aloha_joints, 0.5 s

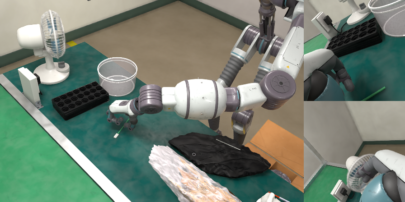R joints 21 112 16 132 -124 66 -19, 683 -407 423, 74 32 -60, 24 -95 -20, 119, tips 21 -14 152, 30 130 154, 6 130 155. L joints 95 16 -73 65 86 -52 -35, 859 -116 18, 3 -6 -100, -29 95 -7, 11, tips 24 -36 133, 26 -80 135, 8 -54 93. Torso joints 398. Camera 1494 544 961, -59 -47 -66, -67 74 6
[1.666, 0.277, -1.279, 1.135, 1.506, -0.915, -0.610, 0.09, 0.024, -0.036, 0.133, 0.026, -0.080, 0.135, 0.008, -0.054, 0.093, 0.366, 1.960, 0.272, 2.301, -2.166, 1.157, -0.326, 1.00, 0.021, -0.014, 0.152, 0.030, 0.130, 0.154, 0.006, 0.130, 0.155, 0.398]

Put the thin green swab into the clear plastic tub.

[1.661, 0.281, -1.296, 1.129, 1.519, -0.896, -0.610, 0.08, 0.024, -0.037, 0.133, 0.026, -0.077, 0.134, 0.008, -0.054, 0.093, 0.366, 1.960, 0.272, 2.301, -2.165, 1.157, -0.326, 1.00, 0.021, -0.014, 0.152, 0.030, 0.130, 0.154, 0.006, 0.130, 0.155, 0.398]
